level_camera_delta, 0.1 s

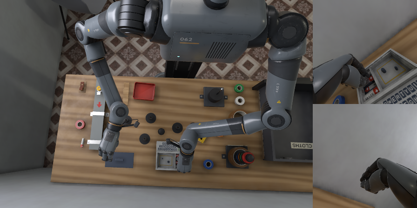R -209 938 -29, -20 78 -60, -25 -63 -74, 0, tips 17 42 123, 24 53 125, 6 50 124, -13 41 61. L 121 1087 -65, 1 100 -2, 4 2 100, 0, tips 16 -42 123, 24 -52 125, 6 -49 122, -13 -41 62. Base. Camera 1129, 0 97 22, 100 0 0

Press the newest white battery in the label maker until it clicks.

R498502498500501500500t500502499i500498500m500501500r500500500 L502514501501500500500t501492498i500504499m500500501r500500501 B500500500
